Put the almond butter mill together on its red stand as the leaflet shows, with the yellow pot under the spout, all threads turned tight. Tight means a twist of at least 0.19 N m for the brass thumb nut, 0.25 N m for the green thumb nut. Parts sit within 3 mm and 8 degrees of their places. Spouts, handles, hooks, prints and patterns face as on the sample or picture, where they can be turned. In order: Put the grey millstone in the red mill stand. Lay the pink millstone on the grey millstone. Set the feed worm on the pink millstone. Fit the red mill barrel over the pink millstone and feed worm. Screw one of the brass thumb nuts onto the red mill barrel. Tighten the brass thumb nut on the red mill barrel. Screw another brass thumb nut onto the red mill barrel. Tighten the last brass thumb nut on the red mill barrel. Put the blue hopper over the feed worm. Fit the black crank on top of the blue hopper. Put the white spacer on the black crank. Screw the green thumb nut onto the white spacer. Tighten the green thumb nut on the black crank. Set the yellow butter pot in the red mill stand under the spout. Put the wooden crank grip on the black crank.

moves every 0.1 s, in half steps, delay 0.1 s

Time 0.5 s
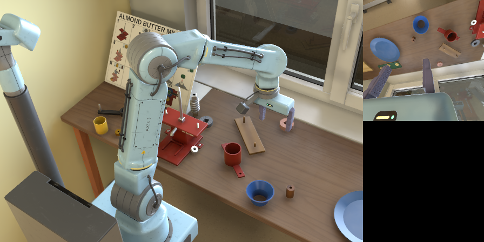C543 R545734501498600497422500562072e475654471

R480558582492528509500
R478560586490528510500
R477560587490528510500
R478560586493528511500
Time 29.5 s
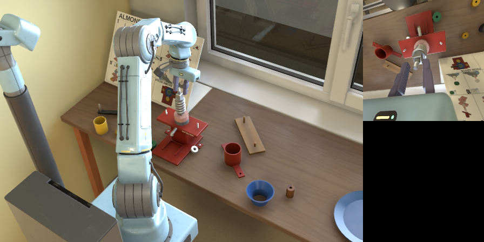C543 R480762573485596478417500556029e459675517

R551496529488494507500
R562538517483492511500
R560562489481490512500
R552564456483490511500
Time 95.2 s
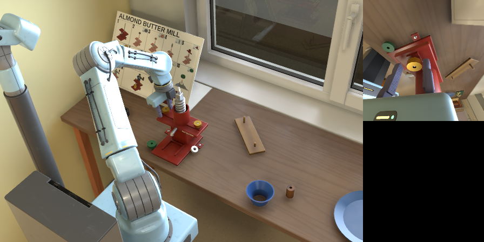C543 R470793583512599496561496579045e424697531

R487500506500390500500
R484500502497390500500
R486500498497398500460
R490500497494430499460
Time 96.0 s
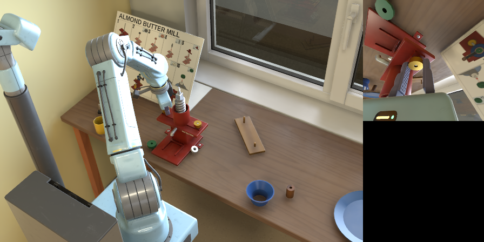C543 R467793584512599502480500598028e436687527

R513502494500618500500
R512502493499618498500e455546517
R510502490499616498500e461546518
R507502489500616500500e470540516
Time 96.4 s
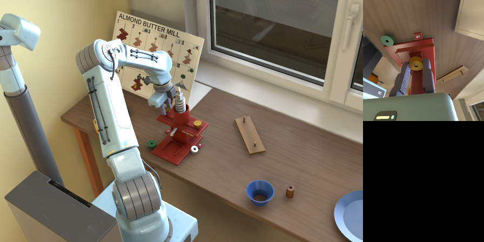C543 R470793582510599492562500579027e427695531

R506502488500614500500
R503502488500616500500
R500502487500616500500
R496502488500616500500
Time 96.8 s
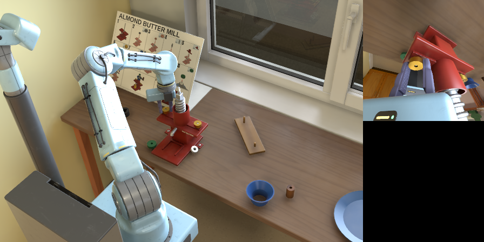C543 R471793580501599488600500505027e421703533

R494502489500616500500
R491502492500614500500
R492502493500608500500
R495502497500568500500
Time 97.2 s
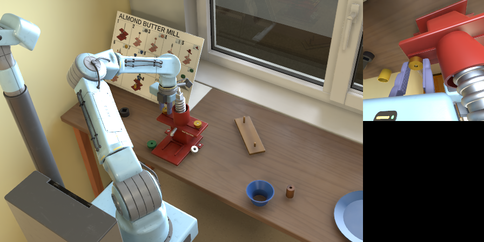C543 R469793577492599491569500427027e415710534

R498502501500524500500
hold
R501502502
R501502502500500500517
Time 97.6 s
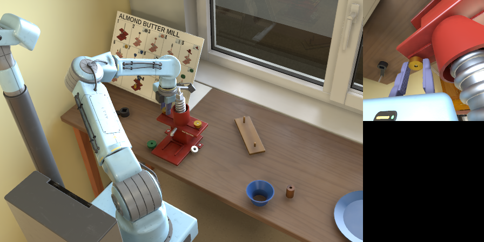C543 R468793577490599493553500415027e413712535

R503502500499498498500
R504500499495488497500
R507500502495450497500
R511500507498412497500
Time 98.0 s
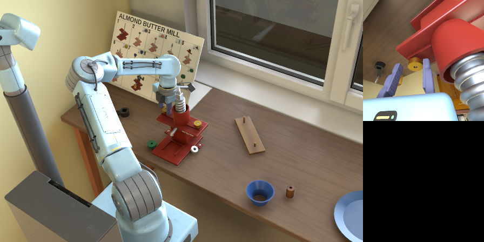C543 R469793577492599490560497420044e413712535

R513498510499394498500e519474495
R510498513499390498500
R504500515500390500500
R501500517500390500500
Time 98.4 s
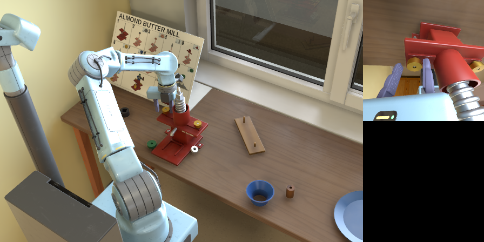C543 R471793579503599487599495487044e417707534

R500498516500390500500
R496498514500392500500
R491500512500392500500
R490500513500392500500
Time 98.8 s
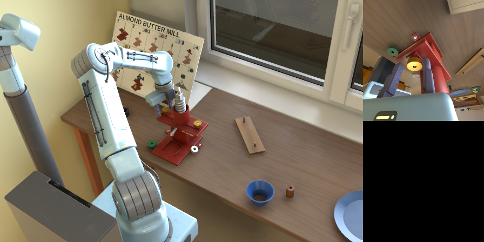C543 R471793582512599493576496565044e422699531

R486500511500390500500
R485500507498390501500
R486500501497390500500
R486500498497398500460
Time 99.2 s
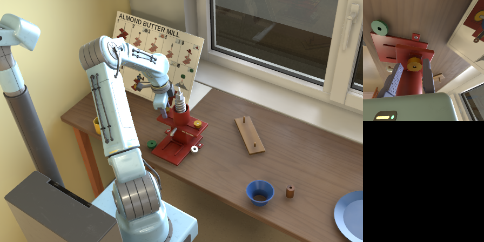C543 R468793584512599503503497600044e431691528

R489500496494428499460
R498500494493472498460
R506502498496532498465
R510500500498586501500
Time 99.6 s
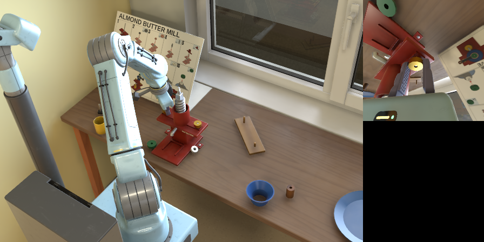C543 R467794584511599504464500593028e437686527

R513500497500612500500
R513500494500616500500
R512500493500616500500
R511500491500614500500e464544518
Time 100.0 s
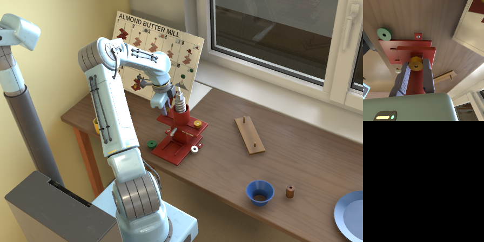C543 R469793583511599495544500590027e429693530

R507500489500614500500
R506500488500614500500
R503500488500612500500
R500500487500614500500
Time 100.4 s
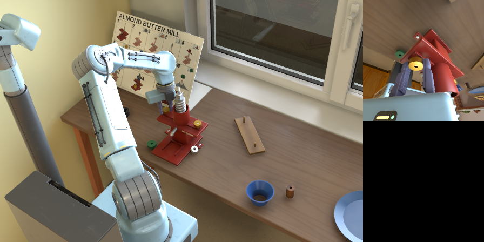C543 R471793581503599488597500525027e422702533

R497500487500614500500
R494500489500614500500
R493500491500614500500
R491500492500606500500
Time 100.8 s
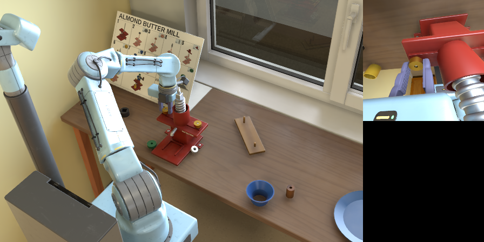C543 R470793578494599490582499443027e417708534

R495500497500566500500
R497500500500524500500
hold
R501500502
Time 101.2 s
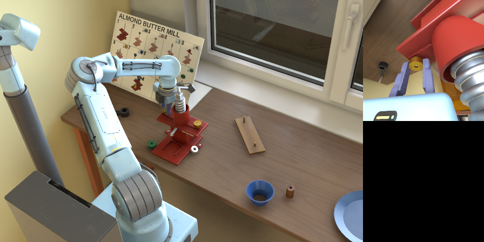C543 R468793577490599493552499415027e412713535

R501500502500498500517
R503500500497496500500
R504500499496486498500
R508500501496448495500
R511500504496410495500
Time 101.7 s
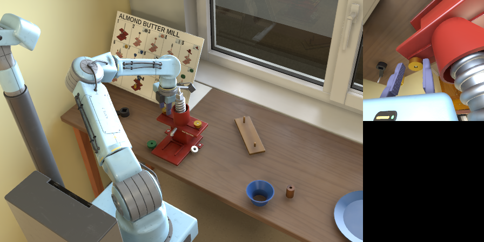C543 R469793577491599491556498417045e413713535

R511500511498394497500
R508498514500390500500
R506498513500390500500e518472494
R502500516500390500500
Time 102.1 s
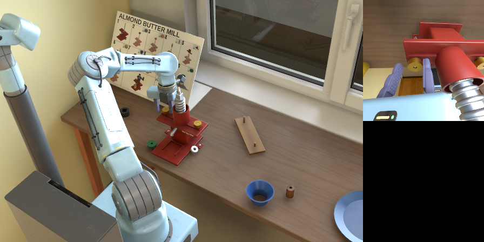C543 R471793579502599487597495477044e418707534

R498502517500392500500
R497498515500392500500
R491498512500392500500
R489500511500390500500
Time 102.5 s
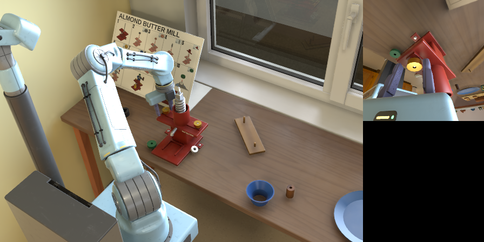C543 R471793582511599492582496557044e422700532

R486500508500392500500
R487500506499392498500
R485500504497390500500
R486500498496398501460
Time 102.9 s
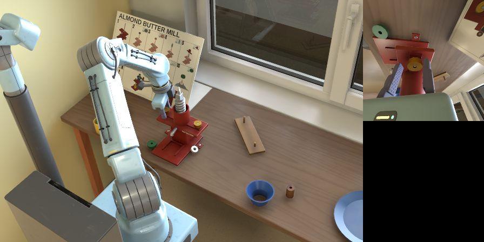C543 R468794584513599502513496599044e430691528

R492500496494430499460
R496500495495472497460
R503502498496534498468
R510500500498588501500
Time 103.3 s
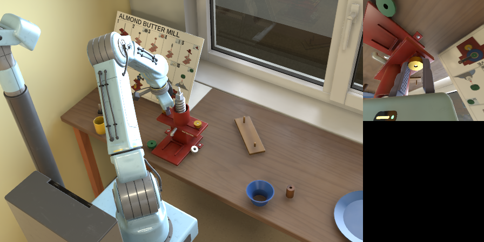C543 R467794584511599505461500592027e437687527

R512500499498610501500
R512500496500616500500
R511500494500616500500
R509500493500614500500
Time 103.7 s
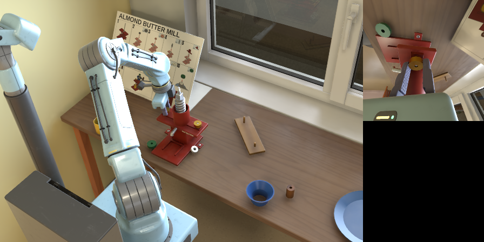C543 R469794583511599496534500594027e428693530

R507500489500614500500
R504500489500614500500
R501500489500614500500e474538513
R499500488500616500500e473538511
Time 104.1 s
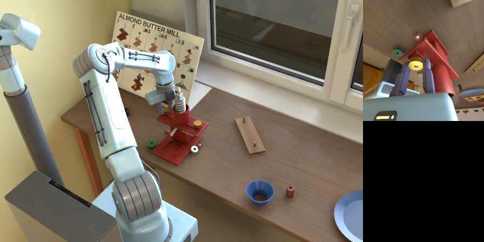C543 R471794581505599489593500536027e422701533

R497500490500614500500e473536508
R494500489500614500500
R494500492500614500500
R492500493500608500500
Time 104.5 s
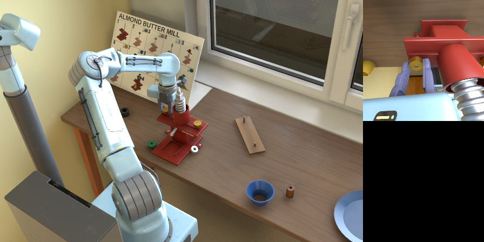C543 R470793578495599489588499452027e416709534

R496500498500566500500
R500500500500522500500
hold
hold
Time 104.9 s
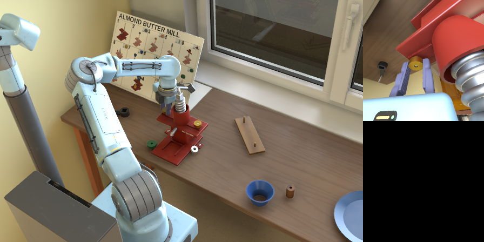C543 R468793577490599493553499415027e412713535

R504500499499498498518
R507500499495488497500
R510500503495448497500
R512500506498410497500
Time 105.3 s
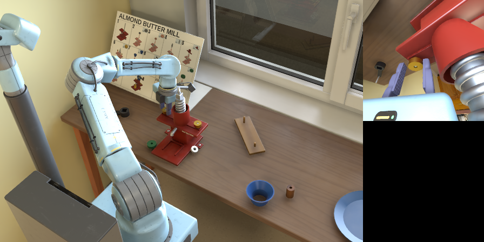C543 R469793577492599490559497420043e413713535

R512498509499392498500
R508498514499390498500
R505500516500390500500
R500500516500392500500
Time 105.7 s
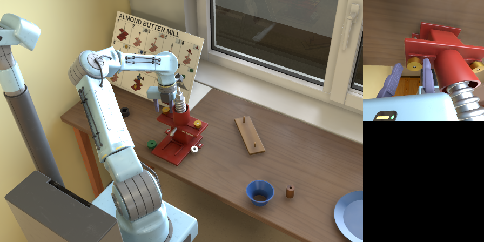C543 R471793579503599487599495488045e417707534

R498500514500392500500
R494500515500392500500
R493500513500392500500
R491500512500392500500
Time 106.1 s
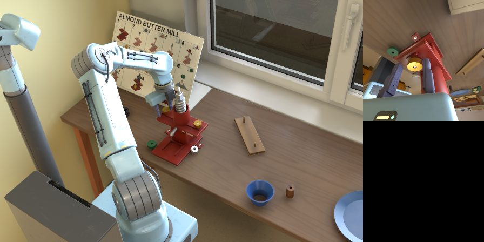C543 R471794583511599493576496564045e422699532

R487498510500390500500
R485498507500392500500
R484500502498392501500
R486500498497398500460
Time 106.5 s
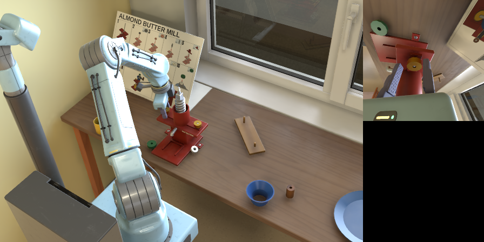C543 R468794584512599503503496600045e431691528

R492500496496428498460
R496500495493468498460
R505502496494530499461e473518508
R510502500497580500500
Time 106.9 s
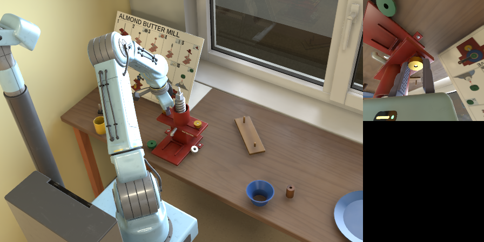C543 R467794584511599504464500593028e437686527

R512502499499602498500
R512502496500608500500
R511502494500608500500
R509502493500608500500
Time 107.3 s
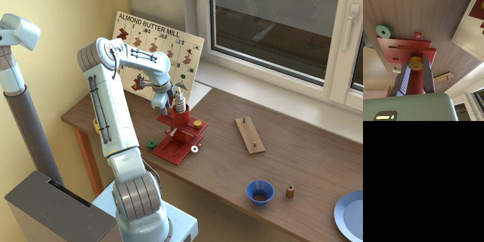C543 R469794583511599495537500593027e428693530

R508502491500608500500
R505502491500606500500
R504502489500606500500
R501502489500606500500
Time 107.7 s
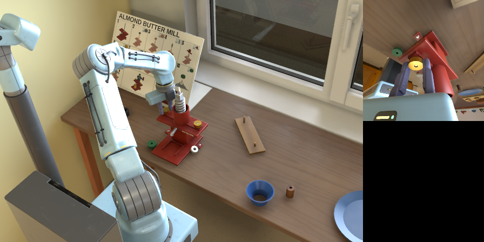C543 R471794581505599489592500539027e423701533

R499502488500606500500
R497502490500606500500
R495502491500604500500
R494502492500600500500
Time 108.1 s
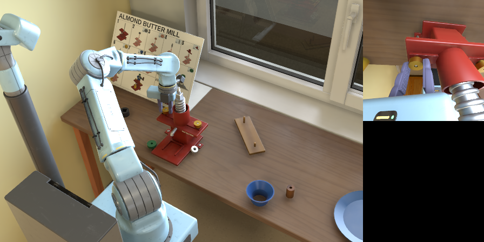C543 R470794578496599488593500462027e418707534

R495502497500566500500
hold
hold
hold
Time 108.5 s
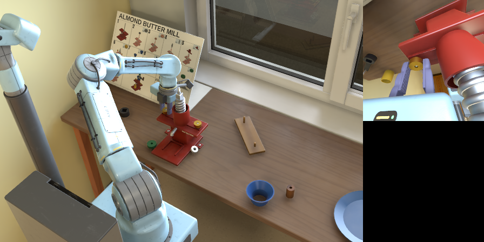C543 R469794578492599491572500431027e415710535

R502500499498500497518
R503500498496490495500
R508500501496452495500e502498499
R512500509498412494500
R508500514499394496500
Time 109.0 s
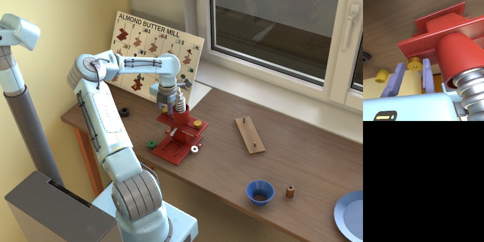C543 R470794578496599488582497443045e415710535

R504498515499388498500
R502498516500390500500
R498500517500392500500
R494500515500392500500
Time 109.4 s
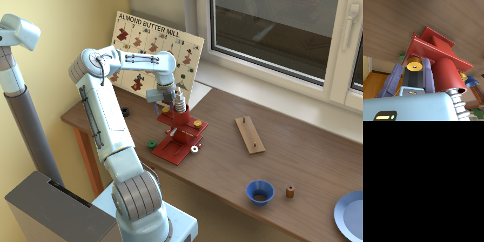C543 R472794581507599489597495522045e419704533

R490500513498392501500
R490498510498392501500
R488500507498398501460
R488500501494428502460
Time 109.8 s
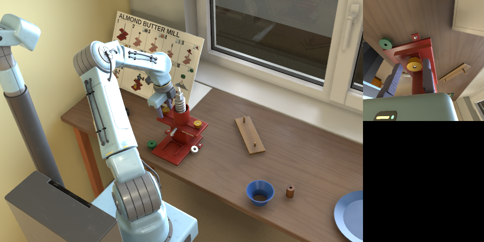C543 R470794584512599497550496587045e426695530

R493500498493468501460
R502500496496530501468
R508500494498582501500
R509500493500604500500
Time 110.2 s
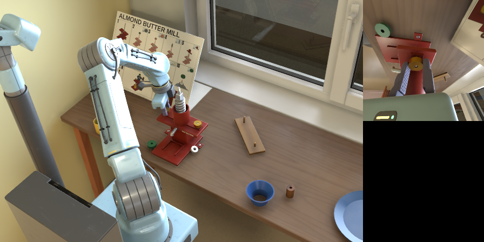C543 R469794583512599496529500596027e428694530

R510502490500610500500
R507502487500612500500
R504502486503610500500
R500502487500612500500
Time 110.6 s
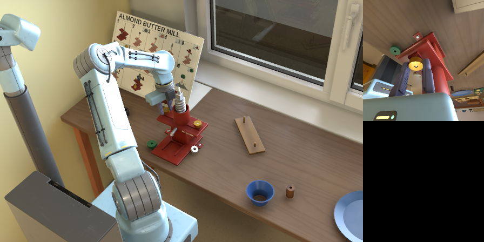C543 R471794581506599489588500548028e423701533

R497502487500612500500e472536509
R496502488500610500500e471536508
R493502488500610500500e469536506
R491502489500610500500e468534502
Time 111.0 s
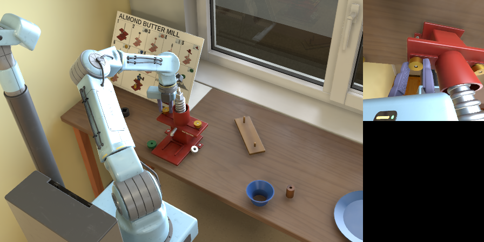C543 R470794579496599488595500469028e418708535

R489502493500602500500
R492502496500566500500
R497502500500524500500
hold
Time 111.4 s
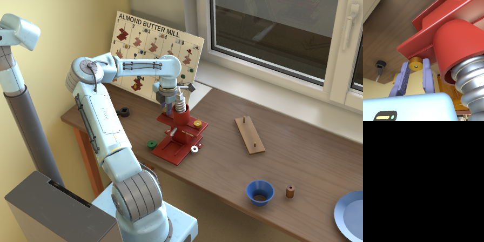C543 R469793577490599493555500417027e412714535

hold
R500502500500504500512
hold
hold
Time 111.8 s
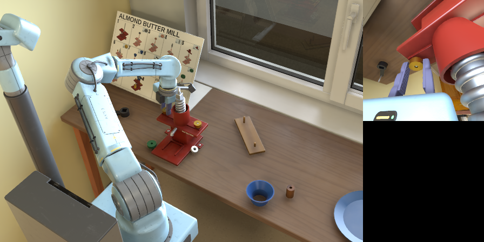C543 R469794577490599493554500416032e412714535

hold
hold
hold
R498476501
R506456508499500498500
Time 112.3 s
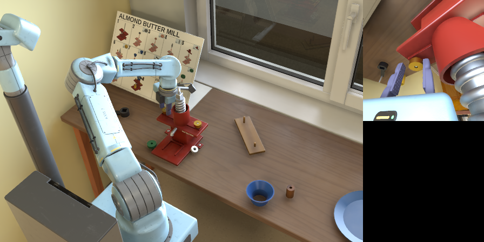C543 R469793577490599493553500415039e412714535

R530458532496498495500
R560476557492496493500
R581492558490496490500
R589498542490496490500
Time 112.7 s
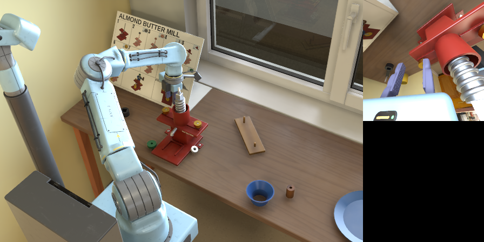C543 R478786585494599489554494416039e419713537

R589500503490496490500
R588502463489494489500
R580498437490494487500
R575498428491496489500
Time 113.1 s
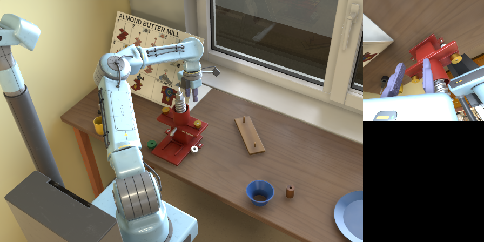C543 R497786583503598480556482419039e432717543

R573500425493496491500
R572502423491496492484
R571502421490496490500
R566502422491496489500
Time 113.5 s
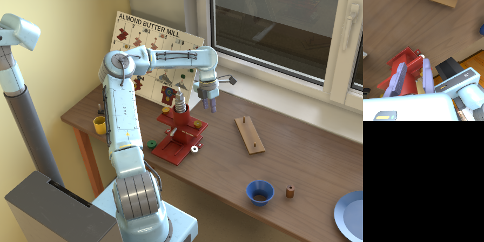C543 R513786566510596474557473422030e436715544

R562508418491496489500
R557512414490496490500
R550518412490496490500
R543522410491496489500
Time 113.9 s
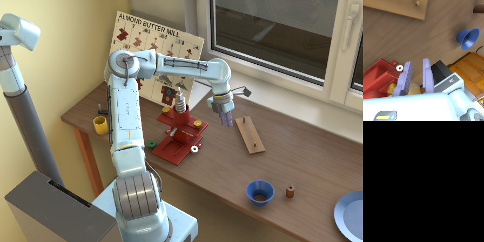C543 R526788548518593468557464426023e440715545

R535528406491496489500
R528532406491496489500
R524534405491496489500
R520534405491496489500
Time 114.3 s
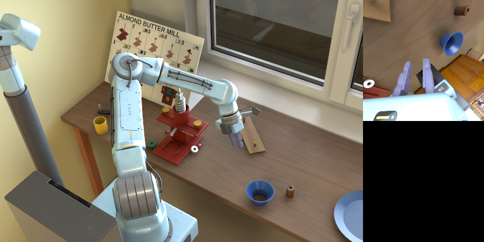C543 R533794527526589463556455431023e443719546

R520536405491496489500
R517534412493498491500
R515526429494498492500
R510518451495498494500e519514505
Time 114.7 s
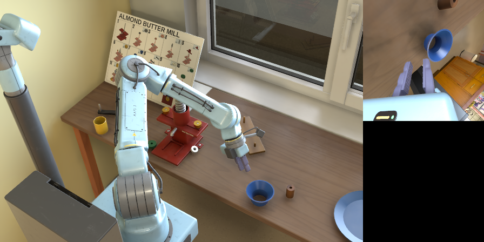C543 R537802508533585458554447435023e447723548

R504510476e508510504
hold
R500500500
hold
R502502499
R507518492
